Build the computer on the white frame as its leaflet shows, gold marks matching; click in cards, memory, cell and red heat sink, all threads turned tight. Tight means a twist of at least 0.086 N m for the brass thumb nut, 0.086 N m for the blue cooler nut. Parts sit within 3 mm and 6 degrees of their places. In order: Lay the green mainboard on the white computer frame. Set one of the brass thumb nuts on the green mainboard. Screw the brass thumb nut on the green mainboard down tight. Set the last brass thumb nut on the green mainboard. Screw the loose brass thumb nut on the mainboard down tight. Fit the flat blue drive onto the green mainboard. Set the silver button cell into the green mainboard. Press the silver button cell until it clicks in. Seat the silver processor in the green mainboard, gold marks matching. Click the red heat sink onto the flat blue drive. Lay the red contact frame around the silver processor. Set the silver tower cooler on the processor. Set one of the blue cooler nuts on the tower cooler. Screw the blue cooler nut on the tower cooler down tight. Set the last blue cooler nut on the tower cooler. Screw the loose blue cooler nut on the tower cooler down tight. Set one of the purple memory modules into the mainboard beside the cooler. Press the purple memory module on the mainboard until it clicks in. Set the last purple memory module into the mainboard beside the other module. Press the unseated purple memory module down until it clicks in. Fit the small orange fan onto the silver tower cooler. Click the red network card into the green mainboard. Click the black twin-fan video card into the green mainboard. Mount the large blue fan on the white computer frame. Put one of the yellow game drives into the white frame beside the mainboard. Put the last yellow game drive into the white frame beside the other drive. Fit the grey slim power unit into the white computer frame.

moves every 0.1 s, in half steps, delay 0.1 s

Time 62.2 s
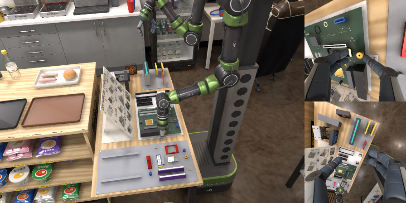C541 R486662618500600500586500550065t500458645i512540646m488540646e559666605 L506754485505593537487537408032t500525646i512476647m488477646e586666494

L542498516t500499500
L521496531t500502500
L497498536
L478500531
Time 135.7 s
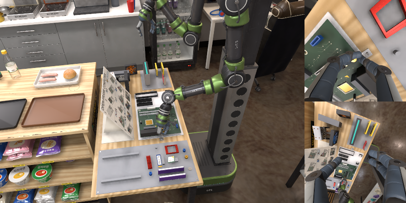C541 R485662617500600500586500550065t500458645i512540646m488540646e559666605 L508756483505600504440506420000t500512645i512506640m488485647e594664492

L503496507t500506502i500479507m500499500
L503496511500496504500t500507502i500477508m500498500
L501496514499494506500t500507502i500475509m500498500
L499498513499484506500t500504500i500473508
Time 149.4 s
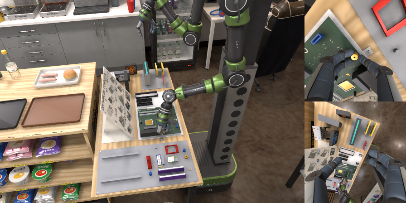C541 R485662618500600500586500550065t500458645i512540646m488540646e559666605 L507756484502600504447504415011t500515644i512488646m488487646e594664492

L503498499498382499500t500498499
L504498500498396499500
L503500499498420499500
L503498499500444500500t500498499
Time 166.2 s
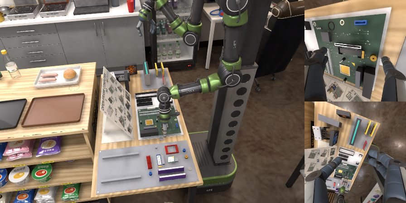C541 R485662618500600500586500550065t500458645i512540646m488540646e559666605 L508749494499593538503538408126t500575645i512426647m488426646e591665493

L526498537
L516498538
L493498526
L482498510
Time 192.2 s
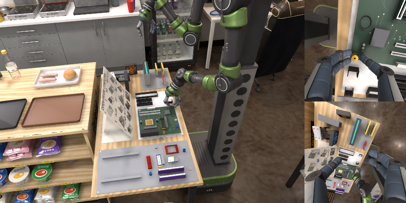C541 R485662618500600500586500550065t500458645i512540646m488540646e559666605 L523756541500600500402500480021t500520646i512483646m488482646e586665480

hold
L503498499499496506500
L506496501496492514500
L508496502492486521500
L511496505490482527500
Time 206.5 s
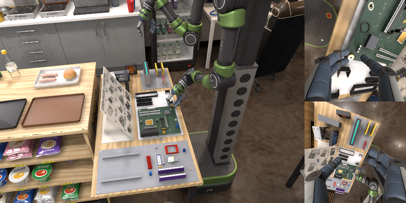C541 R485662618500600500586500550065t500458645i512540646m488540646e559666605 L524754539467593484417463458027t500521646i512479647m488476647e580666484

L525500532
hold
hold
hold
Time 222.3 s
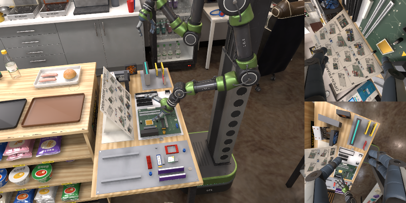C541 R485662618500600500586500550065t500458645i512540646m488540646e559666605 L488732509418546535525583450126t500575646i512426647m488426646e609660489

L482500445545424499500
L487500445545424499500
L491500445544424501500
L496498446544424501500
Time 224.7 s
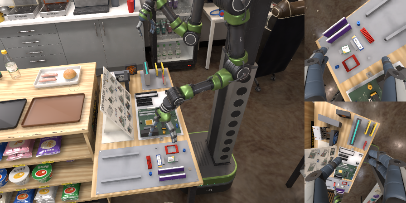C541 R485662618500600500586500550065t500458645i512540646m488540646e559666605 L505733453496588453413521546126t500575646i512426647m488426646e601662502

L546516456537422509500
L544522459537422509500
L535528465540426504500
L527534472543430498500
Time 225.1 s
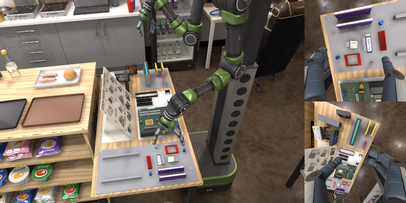C541 R485662618500600500586500550065t500458645i512540646m488540646e559666605 L513736446508597475401509506126t500575646i512426647m488426646e597663506

L516544482537448493500
L509552489529464492500
L505556496516482493500
L503550499
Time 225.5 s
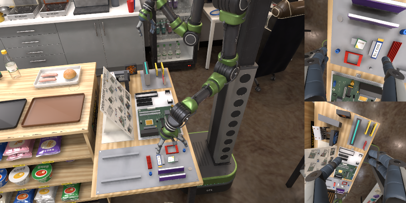C541 R485662618500600500586500550065t500458645i512540646m488540646e559666605 L516743443514599501404514475126t500575646i512426647m488426646e588665503

L502538501
L502524501
L502512501
hold
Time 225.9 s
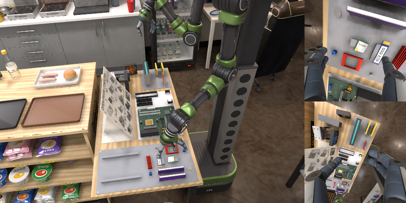C541 R485662618500600500586500550065t500458645i512540646m488540646e559666605 L516750443515599504405516472126t500575646i512426647m488426646e586665501

hold
hold
hold
hold
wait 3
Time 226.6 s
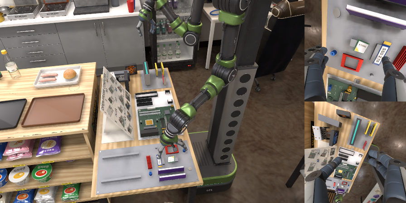C541 R485662618500600500586500550065t500458645i512540646m488540646e559666605 L517751443515599504405516472126t500575646i512426647m488426646e586665501

hold
L502502501
L502506501
L502510501502500501500
L502512501
L503514499
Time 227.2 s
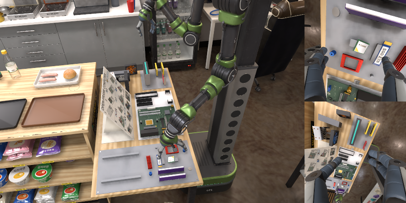C541 R485662618500600500586500550065t500458645i512540646m488540646e559666605 L516752443515599505405516472126t500575646i512426647m488426646e585665500

L503514499
L502514501
L502512501
L502512501
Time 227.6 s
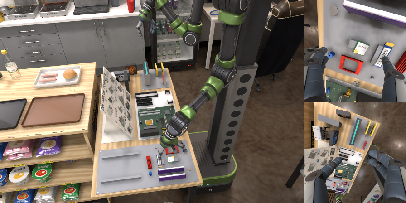C541 R485662618500600500586500550065t500458645i512540646m488540646e559666605 L517755443515599505405516472126t500575646i512426647m488426646e585666500

L500508500
L500508500
L500506500
L503506499
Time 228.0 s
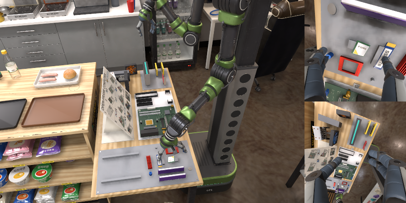C541 R485662618500600500586500550065t500458645i512540646m488540646e559666605 L516756443515599505405516472126t500575646i512426647m488426646e584666499

L503506499
L502500501
L502498501
hold
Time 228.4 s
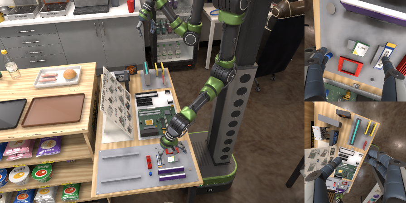C541 R485662618500600500586500550065t500458645i512540646m488540646e559666605 L516757443514599505405515472126t500575646i512426647m488426646e584666499

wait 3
L503500499
Lt500499500
hold
L500500500
L499500502
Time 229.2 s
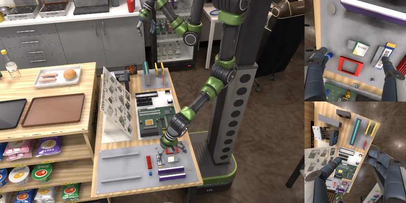C541 R485662618500600500586500550065t500458645i512540646m488540646e559666605 L516757443515599505405515472126t500575645i512426647m488426646e584666499

L495500504
L492500505
L489502507
L486500508
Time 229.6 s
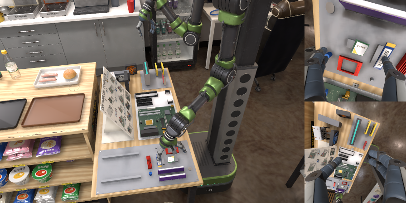C541 R485662618500600500586500550065t500458645i512540646m488540646e559666605 L515757444515599505405515472126t500575645i512426647m488426646e584666499

L485500509
L487500510
L488502512
L489502514t500501500
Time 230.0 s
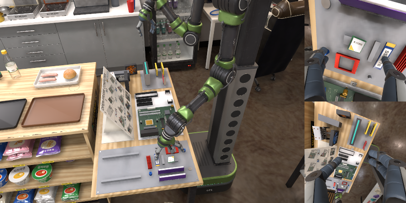C541 R485662618500600500586500550065t500458645i512540646m488540646e559666605 L513757445515599505405515472126t500575645i512426647m488426646e583666498

L491500515
L492500516
L494500517
L494502517
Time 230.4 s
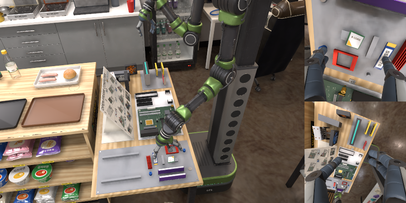C541 R485662618500600500586500550065t500458645i512540646m488540646e559666605 L511757447515599505405515472126t500576645i512426647m488426646e583666497

L496502518
L496500518t500498500
L497500520t500498501
L497502520
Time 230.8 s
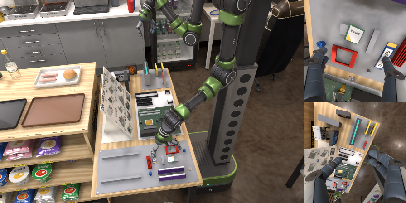C541 R485662618500600500586500550065t500458645i512540646m488540646e559666605 L509757450514599505405515472126t500576645i512426647m488426646e584666498

L497502520
L500500519
L501500517
L499500516
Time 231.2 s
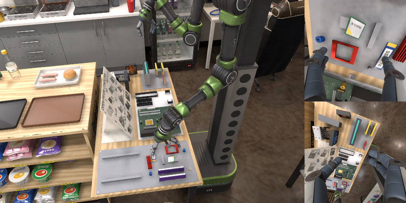C541 R485662618500600500586500550065t500458645i512540646m488540646e559666605 L509757454514599505405515472126t500576645i512426647m488426646e585666498

L499502513t500498500
L501502510
hold
hold
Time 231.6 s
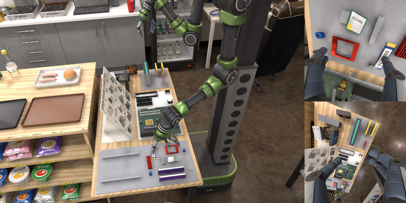C541 R485662618500600500586500550065t500458645i512540646m488540646e559666605 L508757456514599505405515472126t500575645i512426647m488426646e586665498

L502500501t500499501
hold
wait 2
L503488499
L503474499
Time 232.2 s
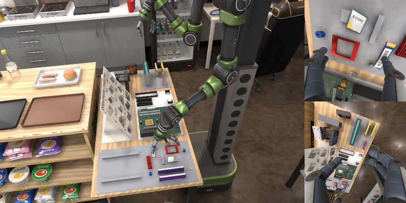C541 R485662618500600500586500550065t500458645i512540646m488540646e559666605 L508757456514599505405515472126t500574646i512426647m488426646e586665498

L503468499t500500501
L503470499t500501499
L503480499t500501499
hold
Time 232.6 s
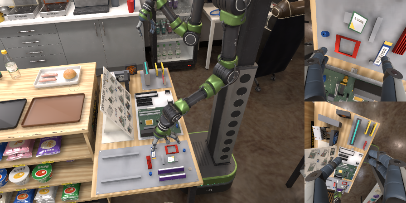C541 R485662618500600500586500550065t500458645i512540646m488540646e559666605 L508752456515599505405516472126t500574646i512426647m488426646e588665499

L500496500
hold
hold
hold
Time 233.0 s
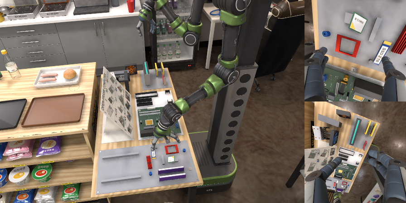C541 R485662618500600500586500550065t500458645i512540646m488540646e559666605 L508751456515599505405516472126t500575645i512426647m488426646e588665499

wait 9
L499484502499508502500
L498464503500518504500
L493436507499530509500
L491414511500540512500
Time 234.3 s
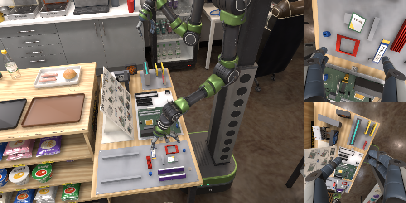C541 R485662618500600500586500550065t500458645i512540646m488540646e559666605 L508749456514599504404515476126t500575645i512426647m488426646e588665499

L486392515501552514500
L481378516499558516500
L481380516501558514500
L482392515501552514500
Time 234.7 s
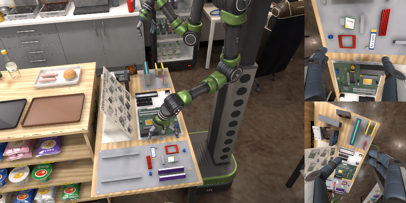C541 R485662618500600500586500550065t500458645i512540646m488540646e559666605 L505733458507600501400507502126t500575645i512426647m488426646e592664502

L487416510501540510500
L490438508500528507500
L497464505501516503500
hold
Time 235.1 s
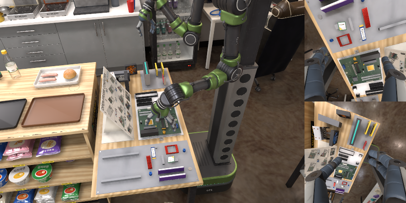C541 R485662618500600500586500550065t500458645i512540646m488540646e559666605 L502717461501600499404501528126t500575645i512426647m488426646e592664502

hold
hold
hold
B499497500
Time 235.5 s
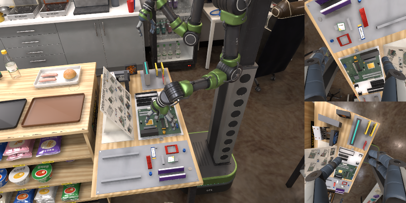C541 R485662618500600500586500550065t500458645i512540646m488540646e559666605 L502715461500600499405500531126t500575645i512426647m488426646e592664502

B494488500
B488475500
L505496508499500502500 B482463500
B477453500
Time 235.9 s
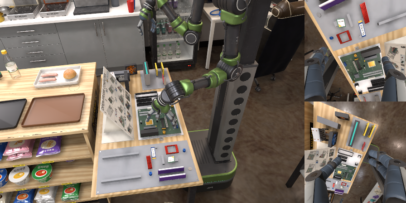C541 R487662623500600501586499550065t500458645i512540646m488540646e561666610 L504716466500600500405500531126t500575645i512426647m488426646e593664507

B474447500
B473445500
B474447499
L497502493 B476452500
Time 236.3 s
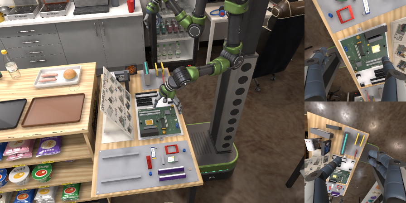C541 R497662650500600500586500550065t500458645i512540646m488540646e569666633 L514715493500600499405500531126t500575645i512426647m488426646e602664530

B481460500
B486470500
B491482500
hold
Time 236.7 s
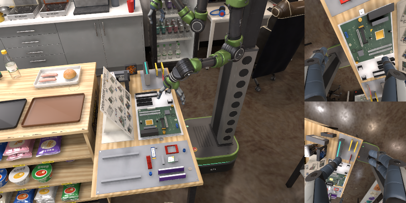C541 R503662667500600500586500550065t500458645i512540646m488540646e576666652 L519715510500600499405500531126t500575645i512426647m488426646e608664549

hold
hold
hold
hold
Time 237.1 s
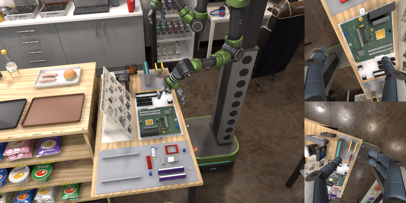C541 R502662665500600500586500550065t500458645i512540646m488540646e576666653 L519716508500600500405500531126t500575645i512426647m488426646e609665550

hold
hold
hold
hold
